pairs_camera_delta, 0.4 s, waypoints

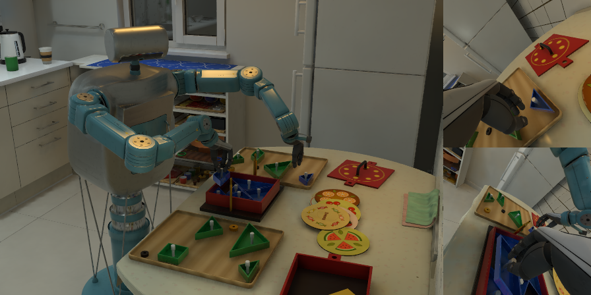R 0 77 1874, 2 93 36, 80 -23 56, 3, tips 15 36 124, 25 54 126, 6 55 125. L 291 62 1992, 0 94 35, -39 32 -86, 12, tips 15 -33 124, 24 -61 126, 7 -60 125. Base. Camera 1614, -1 -94 -35

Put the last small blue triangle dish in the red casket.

R: position x=+23 y=-9 z=+48 rotation rx=+0.3 ry=+0.1 rz=-0.4 grip=-3 thumb thumb_x=+2 thumb_y=+10 thumb_z=-3 index index_x=-3 index_y=-7 index_z=-3 middle middle_x=+0 middle_y=-4 middle_z=-2 | L: position x=+46 y=+5 z=+28 rotation rx=-0.6 ry=-8.6 rz=-3.6 grip=-1 thumb thumb_x=-1 thumb_y=+1 thumb_z=+0 index index_x=+0 index_y=+1 index_z=+0 middle middle_x=+0 middle_y=+0 middle_z=+0 | base forward=+0 left=+0 turn_left=+0.0
